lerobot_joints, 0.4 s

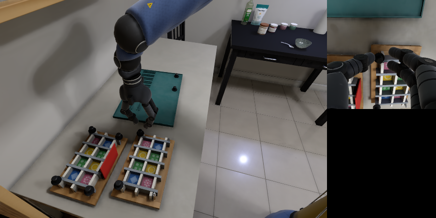R joints 18 121 -62 91 -52 34 -34, 274 -975 107, -3 10 -99, -39 92 10, 25, tips 0 -25 177, 15 23 178, -15 23 178. Torso joints 622. Base. Camera 598 -642 623, -58 -41 -70, -60 80 3
{"j1.pos": 18.4, "j2.pos": 121.4, "j3.pos": -61.6, "j4.pos": 91.2, "j5.pos": -51.9, "j6.pos": 33.7, "j7.pos": -34.3, "grip.pos": 17, "thumb_x.pos": 0.0, "thumb_y.pos": -24.7, "thumb_z.pos": 176.7, "index_x.pos": 15.2, "index_y.pos": 23.3, "index_z.pos": 178.4, "middle_x.pos": -15.2, "middle_y.pos": 23.1, "middle_z.pos": 178.3, "t1.pos": 622.5, "forward.pos": 0.0, "left.pos": 0.0, "turn_left.pos": 0.0}

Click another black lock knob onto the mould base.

{"j1.pos": 22.2, "j2.pos": 124.4, "j3.pos": -72.4, "j4.pos": 90.8, "j5.pos": -46.8, "j6.pos": 35.3, "j7.pos": -39.1, "grip.pos": 17, "thumb_x.pos": 0.0, "thumb_y.pos": -24.5, "thumb_z.pos": 176.6, "index_x.pos": 15.2, "index_y.pos": 23.9, "index_z.pos": 178.6, "middle_x.pos": -15.2, "middle_y.pos": 23.0, "middle_z.pos": 178.2, "t1.pos": 622.4, "forward.pos": 0.1, "left.pos": 0.1, "turn_left.pos": 0.0}
